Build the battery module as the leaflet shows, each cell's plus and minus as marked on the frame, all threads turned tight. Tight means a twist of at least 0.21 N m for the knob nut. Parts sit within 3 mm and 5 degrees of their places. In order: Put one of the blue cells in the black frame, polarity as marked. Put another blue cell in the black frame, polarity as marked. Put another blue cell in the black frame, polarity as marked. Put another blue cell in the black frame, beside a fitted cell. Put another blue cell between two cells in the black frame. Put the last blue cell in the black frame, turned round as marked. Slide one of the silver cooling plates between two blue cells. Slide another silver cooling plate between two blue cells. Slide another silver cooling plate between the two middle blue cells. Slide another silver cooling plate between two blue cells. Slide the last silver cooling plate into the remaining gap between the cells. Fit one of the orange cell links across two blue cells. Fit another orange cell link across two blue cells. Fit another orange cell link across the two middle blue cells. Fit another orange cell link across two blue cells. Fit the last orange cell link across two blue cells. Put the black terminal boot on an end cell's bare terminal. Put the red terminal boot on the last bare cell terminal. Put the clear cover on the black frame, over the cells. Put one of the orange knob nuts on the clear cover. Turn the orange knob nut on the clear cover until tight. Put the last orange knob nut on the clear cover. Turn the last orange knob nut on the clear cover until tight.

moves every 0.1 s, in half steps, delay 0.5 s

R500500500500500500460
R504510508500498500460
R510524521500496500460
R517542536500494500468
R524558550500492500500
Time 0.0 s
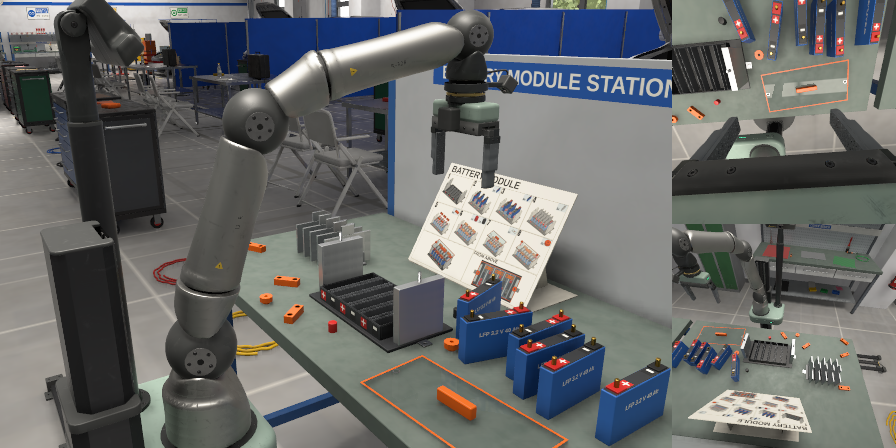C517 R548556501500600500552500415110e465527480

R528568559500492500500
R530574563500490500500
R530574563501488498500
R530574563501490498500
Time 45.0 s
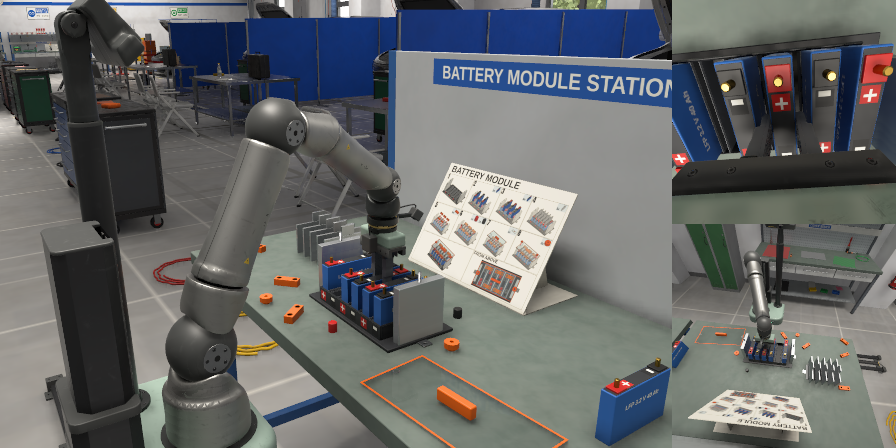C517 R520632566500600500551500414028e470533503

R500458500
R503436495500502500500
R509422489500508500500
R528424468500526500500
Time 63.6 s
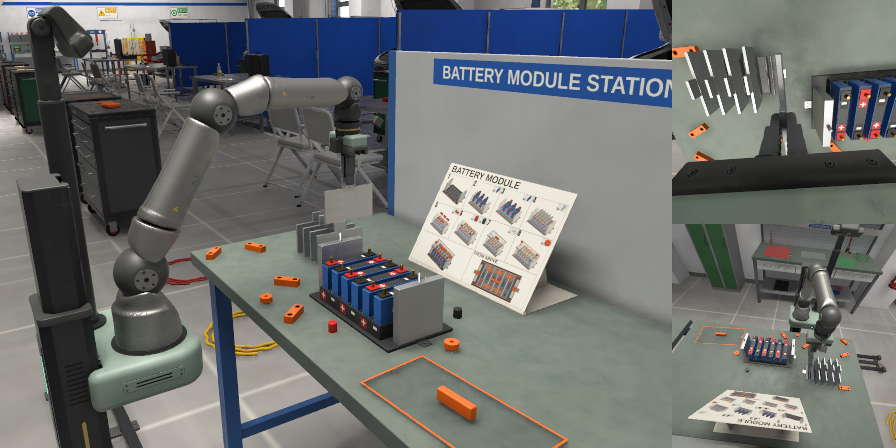C517 R503589631500600500552500415006e429535581

R505522407
R504548433
R504566462
R501558484
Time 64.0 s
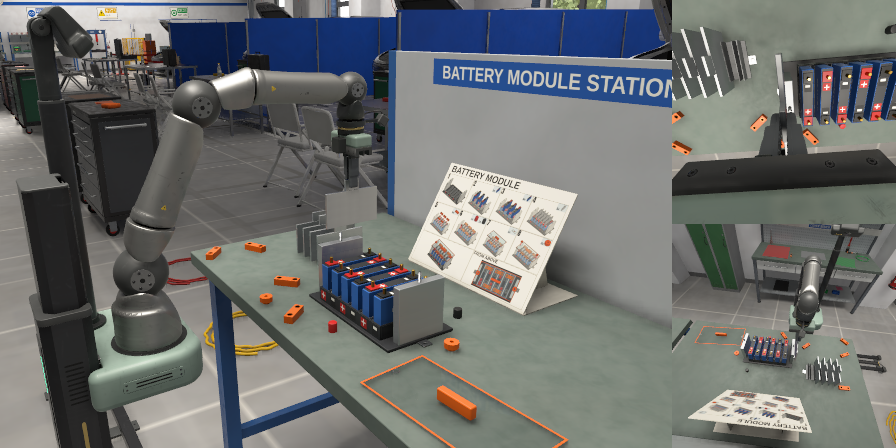C517 R504586608500600500552500415006e423530571

R500540493
R500518500
R502506501
hold
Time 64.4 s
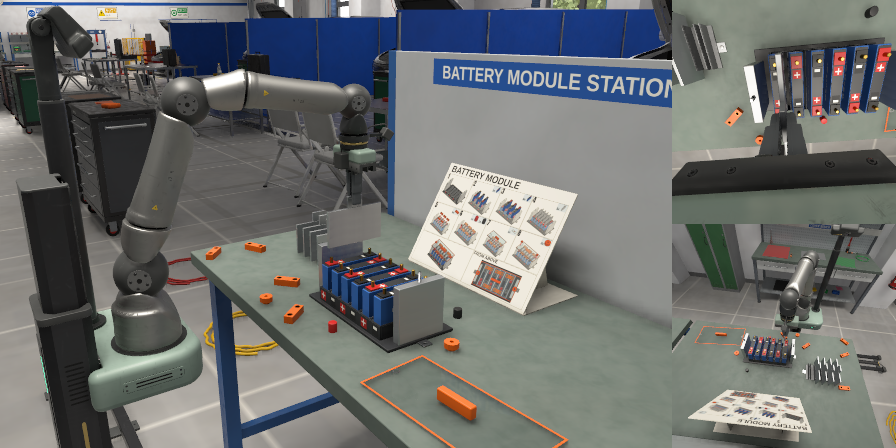C517 R505593590500600500552501415006e419528565

R498498499
R498500499
R500512500
R502528501499502502500
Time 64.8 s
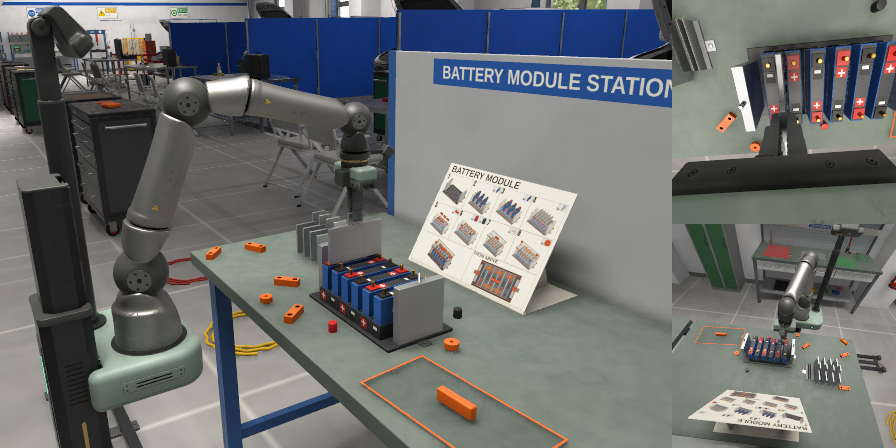C517 R506601589500600500552500415006e420528565

R502542501
R500552500500500500500
R500552500
R500544500
R500534500
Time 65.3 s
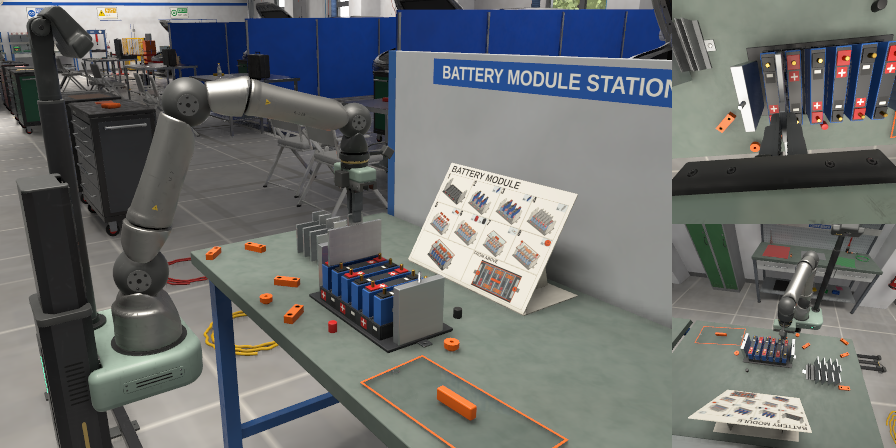C517 R505602589500600500552500415006e420528565

R500530500
R499532502
R500536500
R500532500
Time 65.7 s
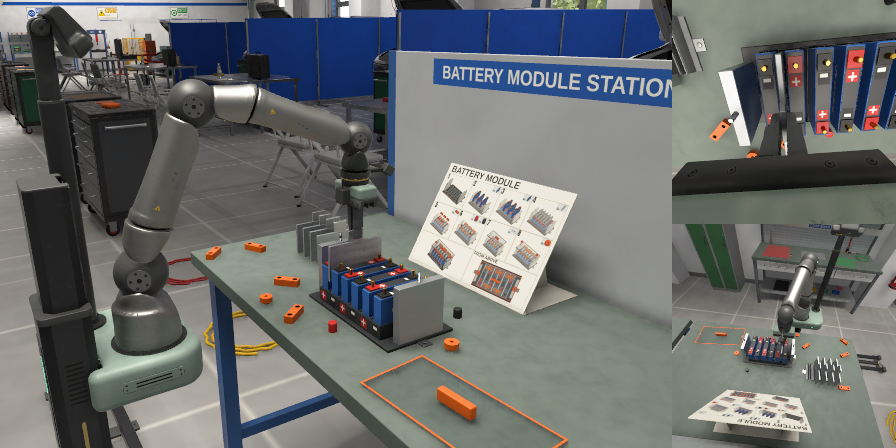C517 R506613589499600500552500414006e422529565

R500524500
R500512500
hold
hold
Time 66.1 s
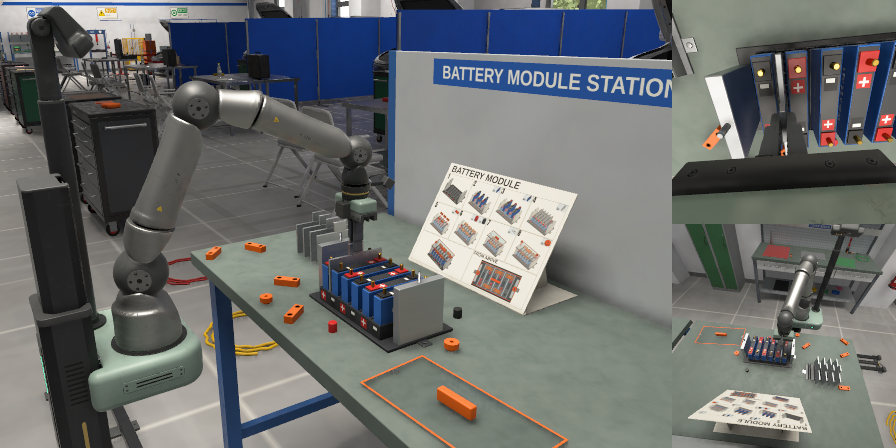C517 R506621589499600500552500414006e424530566

R498502499500500500516
hold
hold
hold
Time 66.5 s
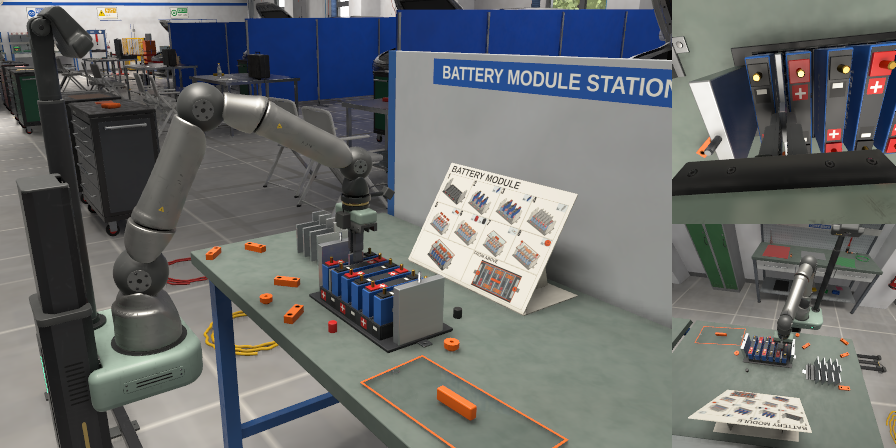C517 R506626589500600500552500414006e426531566

R500488500
R500468500
R500446507
R498428518
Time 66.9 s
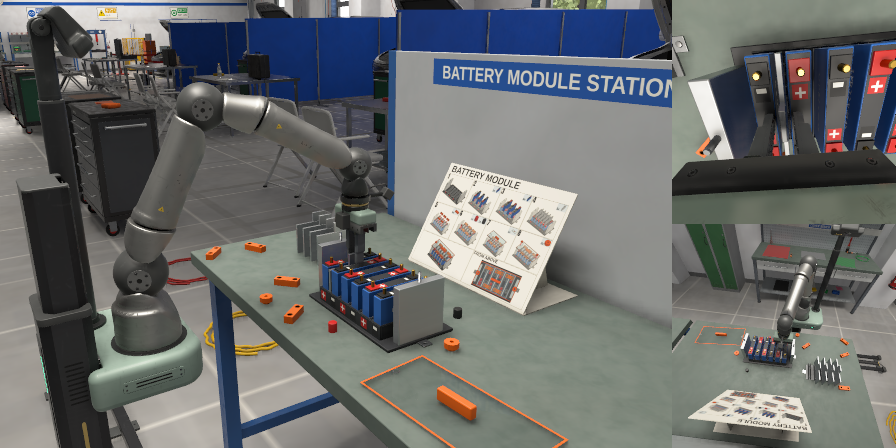C517 R506626589500600500552500414022e426531566

R494432542
R489456574
R487482598
R486500606
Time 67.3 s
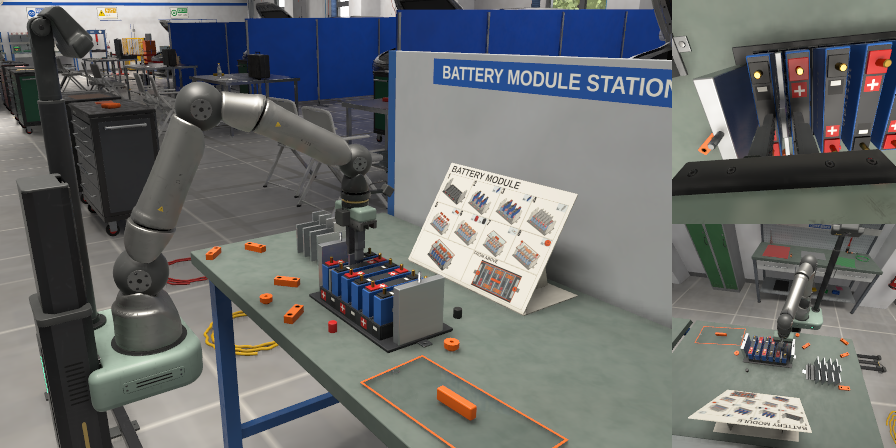C517 R506623589499600500552500414022e425530566

R485508608
R485510608
R484510607
R485510608
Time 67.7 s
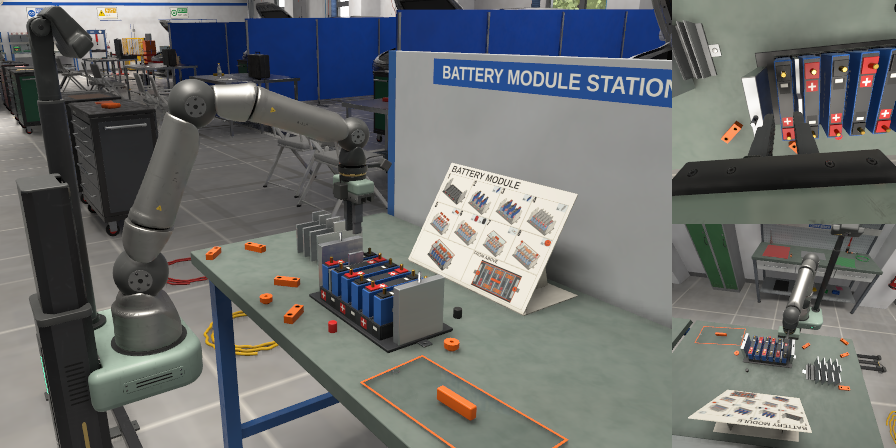C517 R504610599500600500552500414022e422529568

R486512604
R485514594
R490518573
R495522547
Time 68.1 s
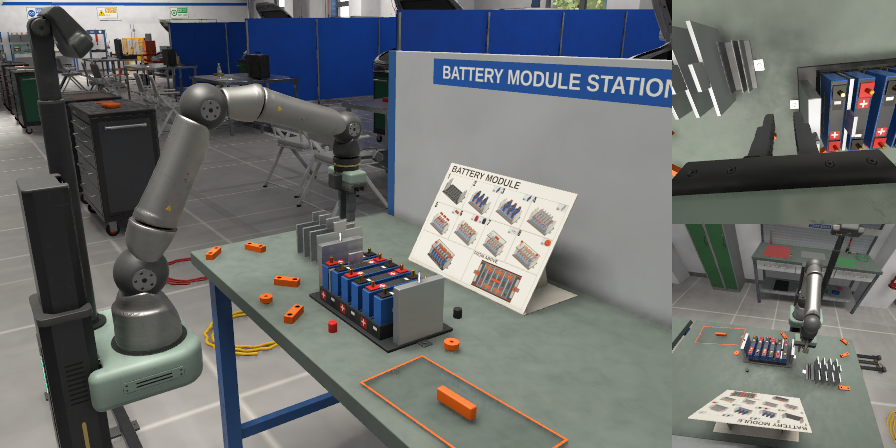C517 R501610623499600500552500414022e426532576

R496518524
R499508509
hold
hold
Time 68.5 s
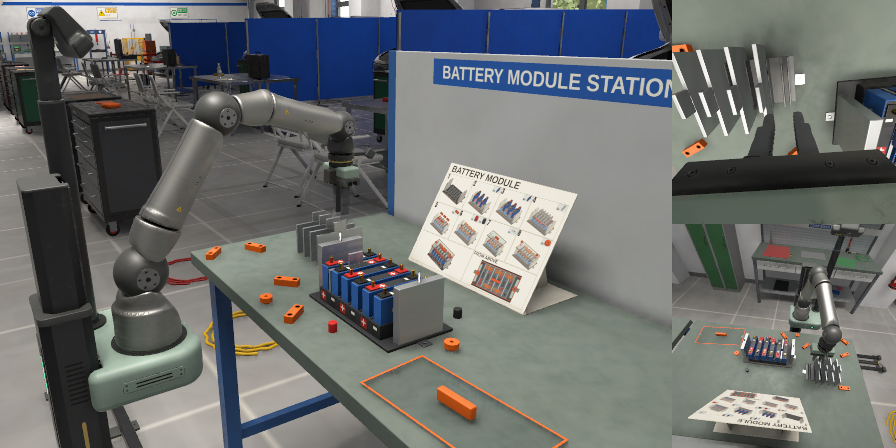C517 R498613645499600500552500414022e431538587

hold
hold
R500512500
R500526500
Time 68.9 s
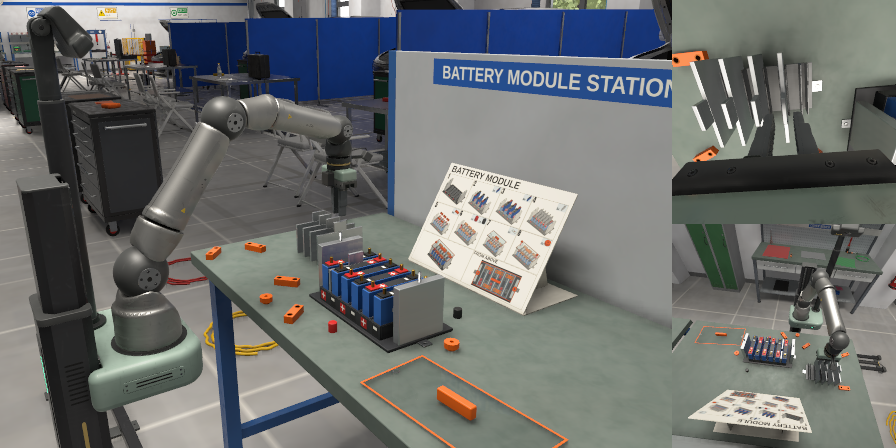C517 R497616652499600500552500414022e433541591

R500534500
R500536500
R500530500
R500524500
R500512500
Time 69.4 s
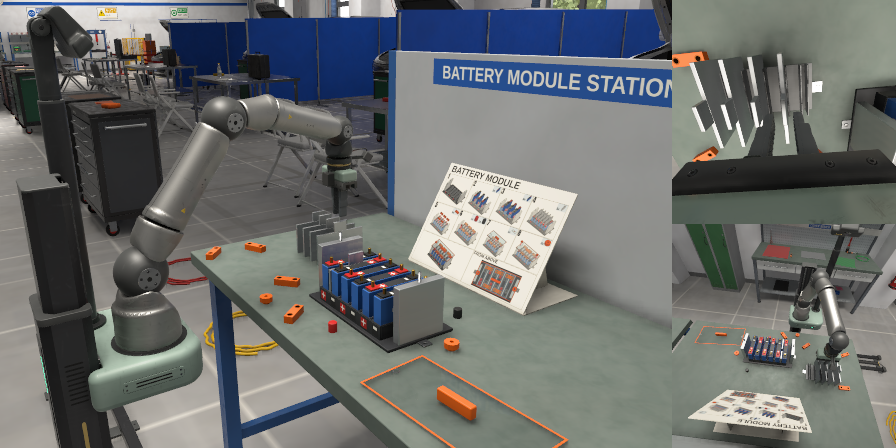C517 R497617652500600500552500414022e433541591

hold
hold
hold
hold
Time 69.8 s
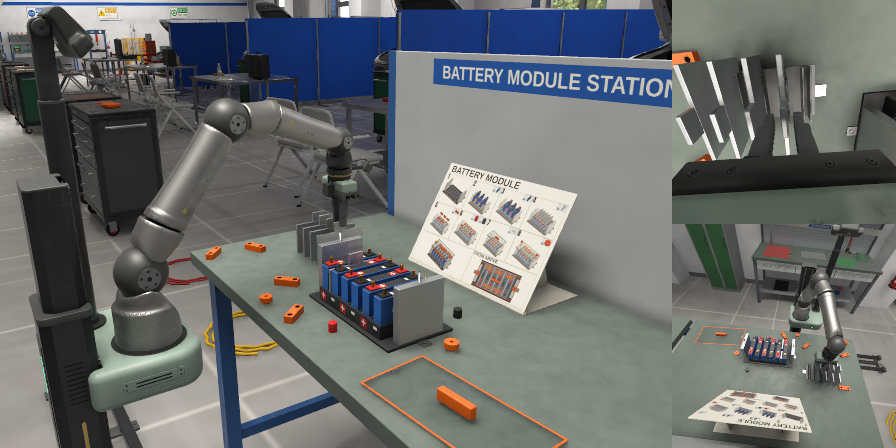C517 R497625652499600500552500414022e434542592

R500500500500500500478
hold
hold
hold
R500490500
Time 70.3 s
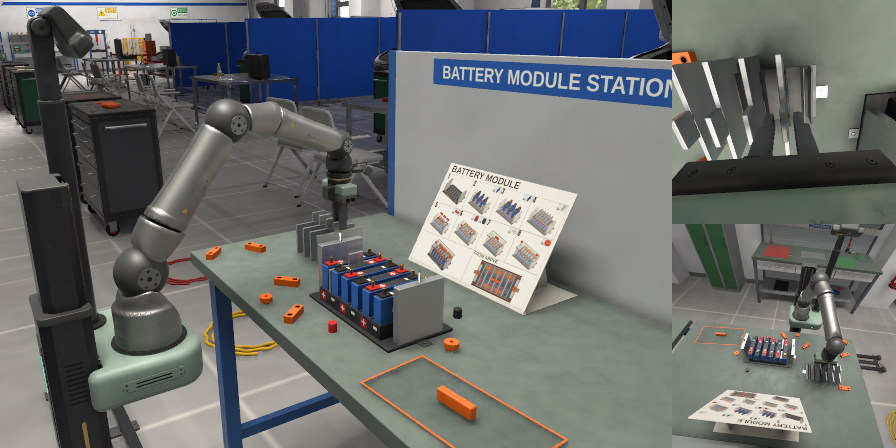C517 R497626652500600500552500414022e434542592

R500468500
R500446500
R500432500
R503424492
R505414479
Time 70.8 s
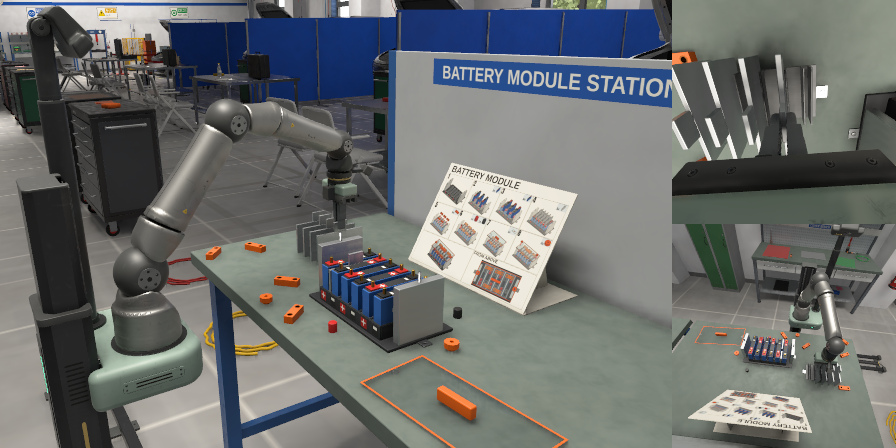C517 R497626652500600500552500414006e434542592

R507416457
R513426434
R517438417
R518450409
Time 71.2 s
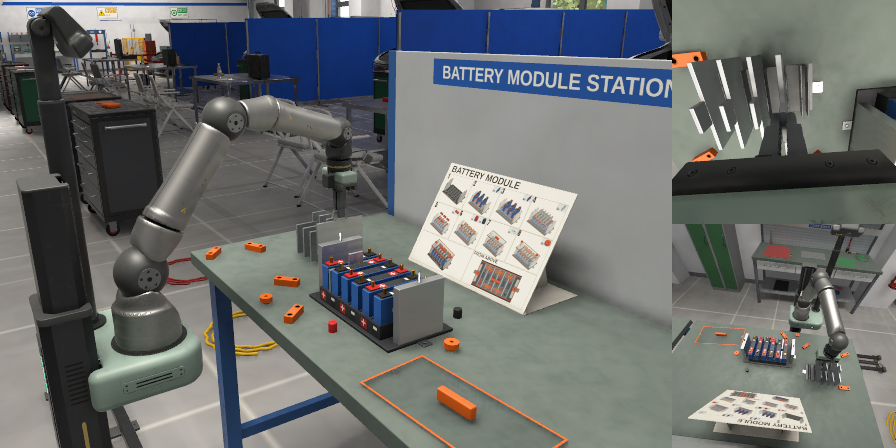C517 R497616652500600500552500414006e433541591

R519460404
R521466401
R521470401
R519474400
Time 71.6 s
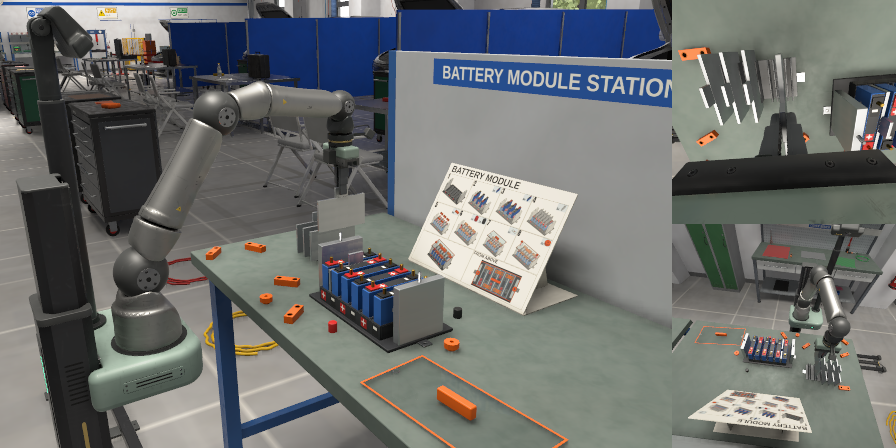C517 R499598643500600500552500414006e429536585

R520478398
R521486396
R520502398
R518524401
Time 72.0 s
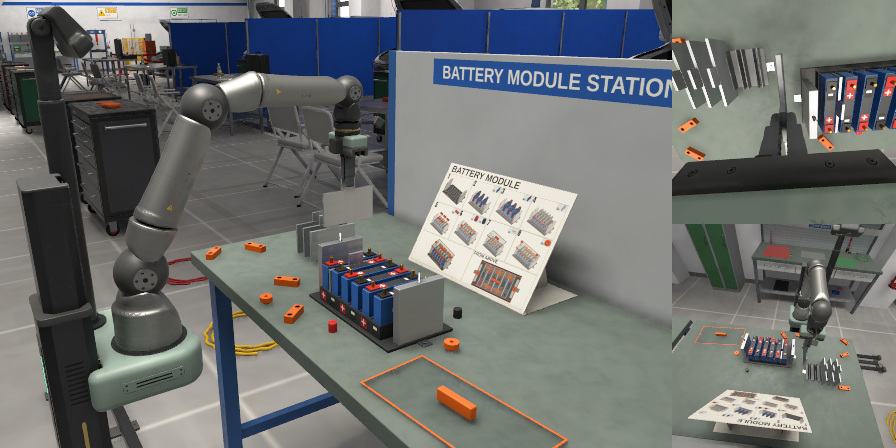C517 R503588622500600500552500414006e425532576

R516544422
R510564449
R506566473
R502550489
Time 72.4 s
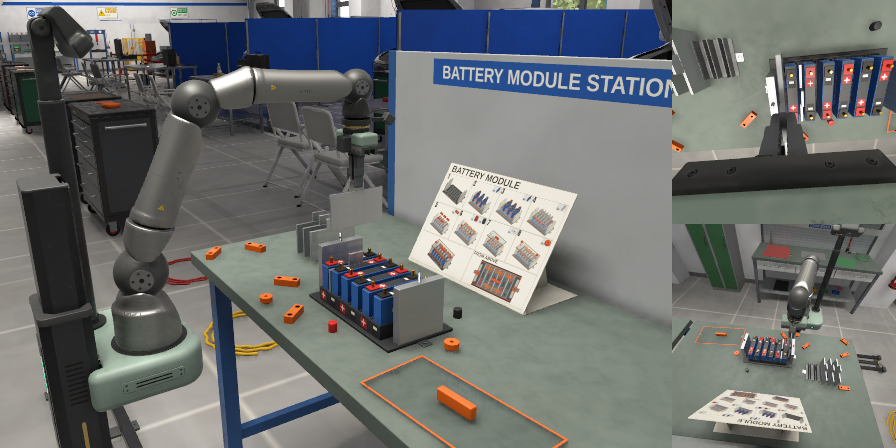C517 R508584599499600500552501414006e423530568

R499530497
hold
hold
hold
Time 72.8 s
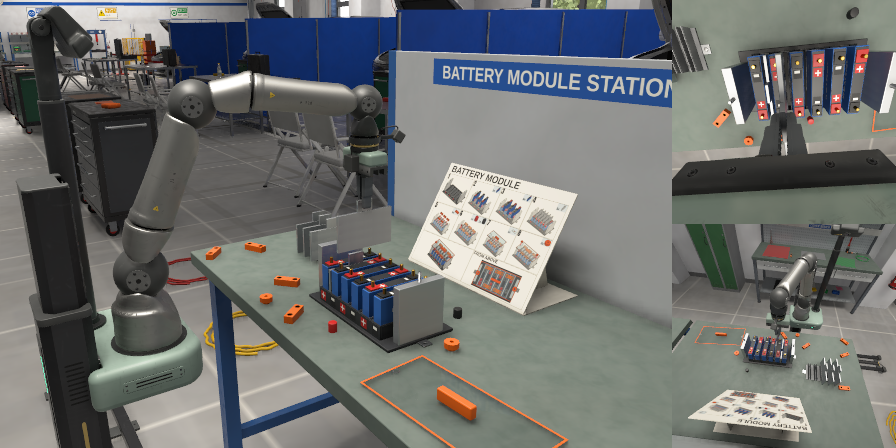C517 R511593581499600500552501414006e423529564

hold
R502514501
R502528501
R502542501
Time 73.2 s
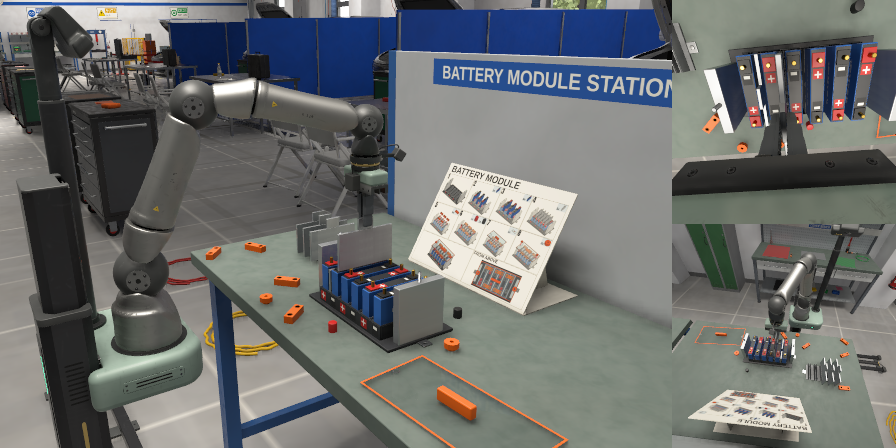C517 R511601580499600500552500414006e423529564

R499552502
R500552500
R498544499e512504493
R498534499
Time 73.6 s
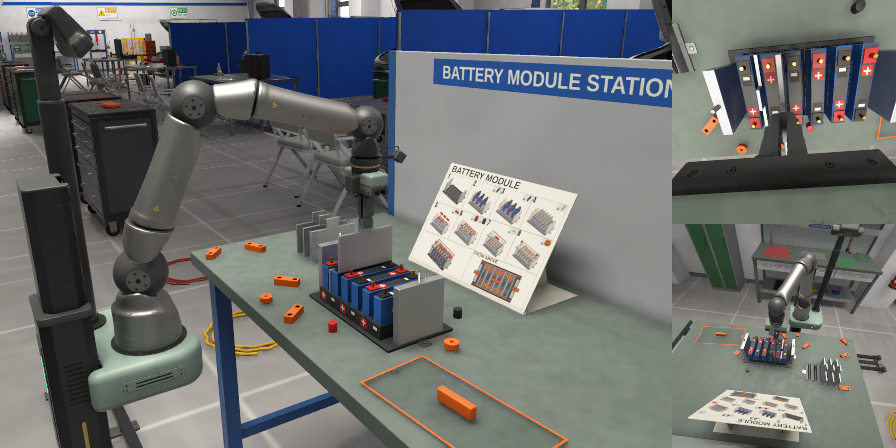C517 R511603580500600500552500414006e424530564

R500530500
R500532500
R500536500
R500532500
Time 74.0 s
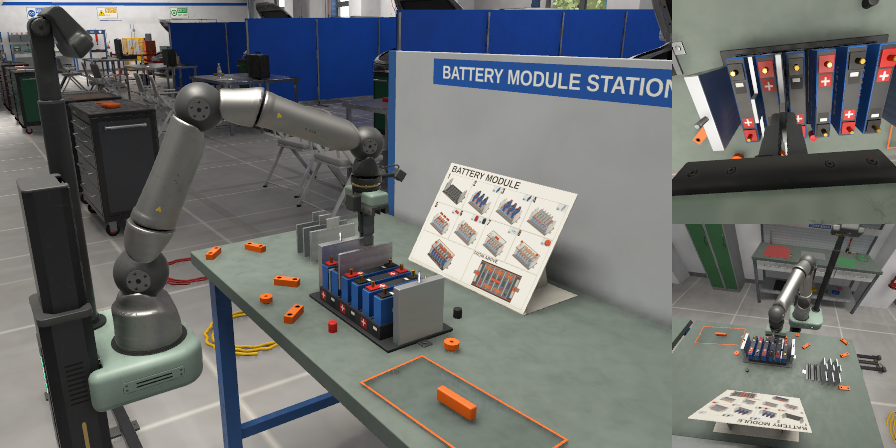C517 R511614580499600500552500414006e426531564

R500524500
R498512499
hold
hold
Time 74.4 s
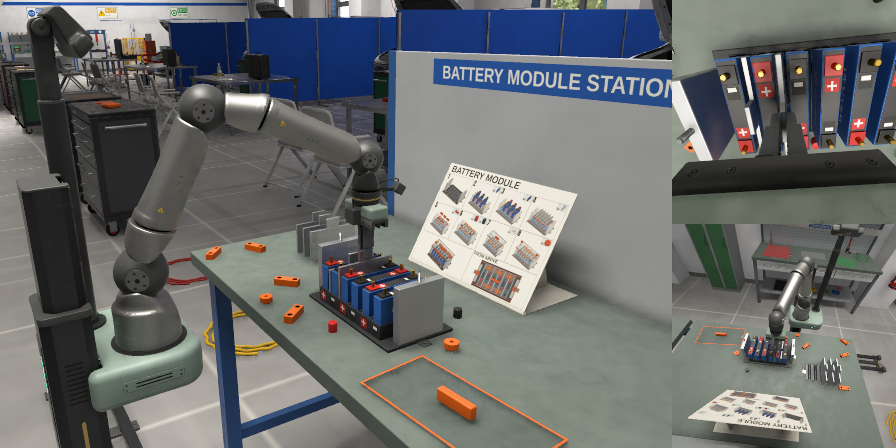C517 R511622580499600500552500414006e428531563

R500502500500500500516
hold
hold
hold
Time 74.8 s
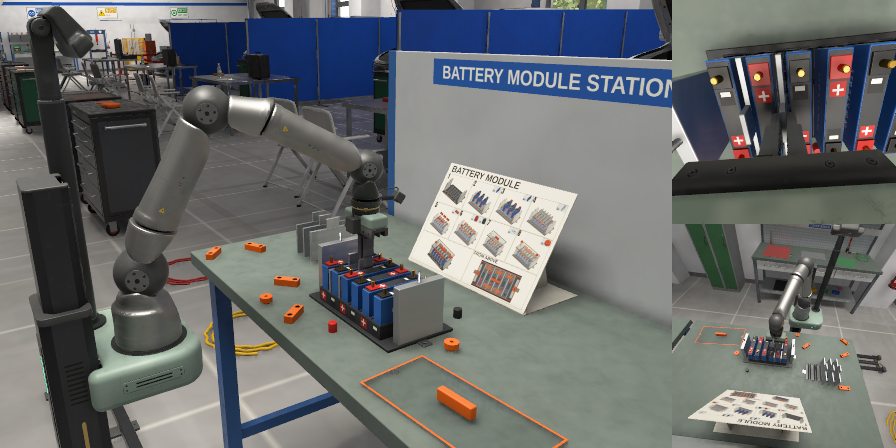C517 R511626580499600500552500414006e430532564

R500488500
R500470500
R499460504
R498462511
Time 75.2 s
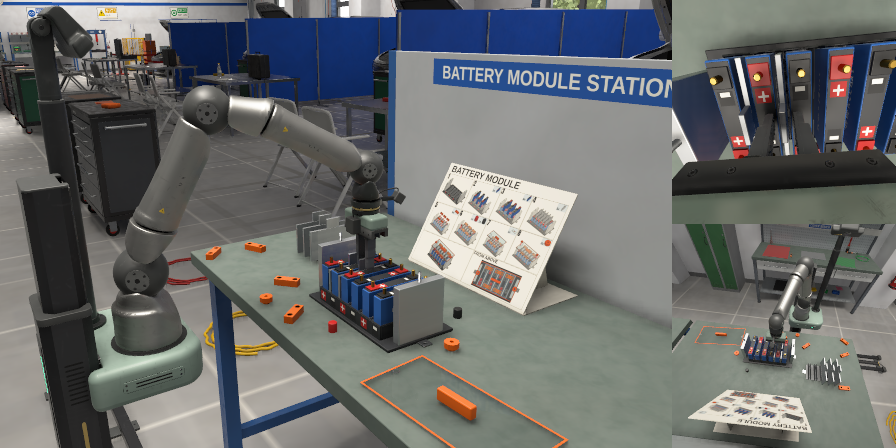C517 R511626580499600500552500414022e430532564

R494470530
R485478558
R479484582
R477490595
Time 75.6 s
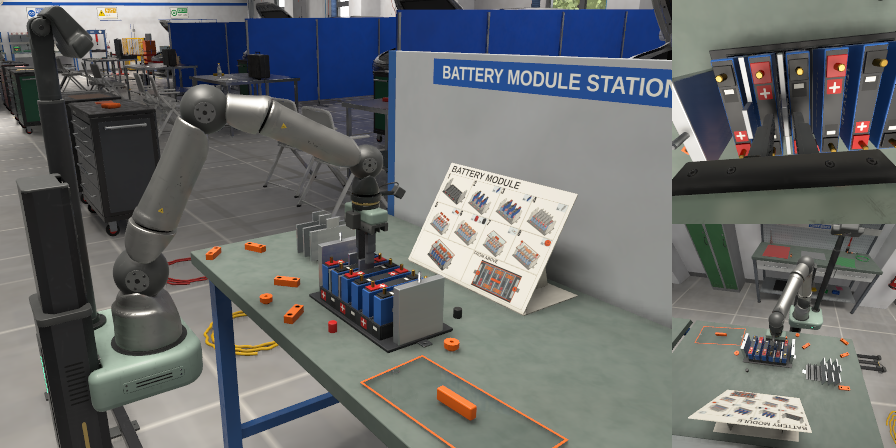C517 R511622580499600500552500414022e429532564

R476494600
R474496603
R474496603
R474498603
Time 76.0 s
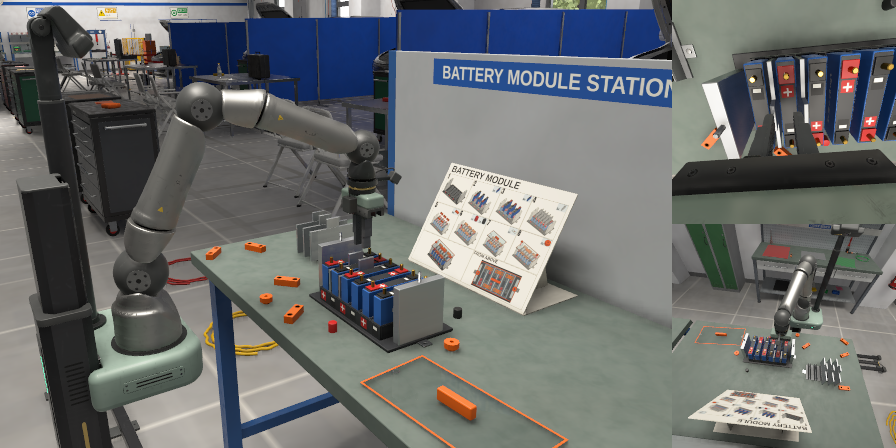C517 R509616590499600500552500414022e426531565

R475498601
R475498601
R477498603
R475500601
